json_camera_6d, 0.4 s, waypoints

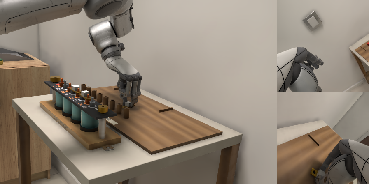R -32 31 1011, -4 96 26, 77 20 -61, 2, tips 17 38 134, 17 65 135, 7 47 76, -11 43 67. L -367 -334 1185, -7 96 28, -81 11 -58, 104, tips 9 10 133, 25 -112 135, 6 -113 135, -11 -113 131. Base. Camera 343, 7 -96 -28
{"right": {"position": [-0.032, 0.031, 1.011], "rotation": [0.641, -0.174, 0.748, 0.766, 0.200, -0.610], "gripper": 0.002, "thumb": [0.017, 0.038, 0.134], "index": [0.017, 0.065, 0.135], "middle": [0.007, 0.047, 0.076], "ring": [-0.011, 0.043, 0.067]}, "left": {"position": [-0.367, -0.334, 1.185], "rotation": [0.587, 0.264, -0.765, -0.807, 0.112, -0.580], "gripper": 0.104, "thumb": [0.009, 0.010, 0.133], "index": [0.025, -0.112, 0.135], "middle": [0.006, -0.113, 0.135], "ring": [-0.011, -0.113, 0.131]}, "base": [0.000, 0.000, 0.000]}

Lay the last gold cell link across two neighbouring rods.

{"right": {"position": [-0.032, 0.029, 1.011], "rotation": [0.641, -0.174, 0.748, 0.767, 0.200, -0.610], "gripper": 0.000, "thumb": [0.017, 0.053, 0.129], "index": [0.019, 0.052, 0.131], "middle": [0.007, 0.047, 0.072], "ring": [-0.011, 0.044, 0.062]}, "left": {"position": [-0.367, -0.334, 1.185], "rotation": [0.587, 0.265, -0.765, -0.807, 0.112, -0.580], "gripper": 0.104, "thumb": [0.009, 0.010, 0.133], "index": [0.025, -0.112, 0.135], "middle": [0.006, -0.113, 0.135], "ring": [-0.011, -0.113, 0.131]}, "base": [0.000, 0.000, 0.000]}
